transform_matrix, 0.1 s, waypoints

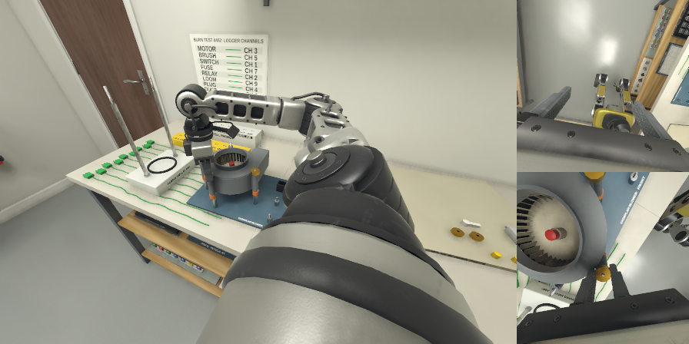R 380 -406 154, 0 0 -100, -64 77 0, 25. L 300 164 442, 0 0 -100, 0 -100 0, 110. Base. Head -66 38. Camera 75 -79 490, 32 -72 -62, -91 -41 0
right matrix: -0.768 -0.641 0.000 0.380 -0.641 0.768 -0.002 -0.406 0.001 -0.001 -1.000 0.154; gripper: 0.025
left matrix: 1.000 0.001 0.000 0.300 0.001 -1.000 0.000 0.164 0.000 0.000 -1.000 0.442; gripper: 0.110
base: 0.000 0.000 0.000
head: -1.153 0.662

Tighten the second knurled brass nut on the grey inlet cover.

right matrix: -0.706 -0.709 0.000 0.380 -0.709 0.706 -0.002 -0.405 0.001 -0.002 -1.000 0.155; gripper: 0.035
left matrix: 1.000 0.001 0.000 0.299 0.001 -1.000 -0.001 0.165 0.000 0.001 -1.000 0.442
base: -0.001 0.000 0.001
head: -1.139 0.658
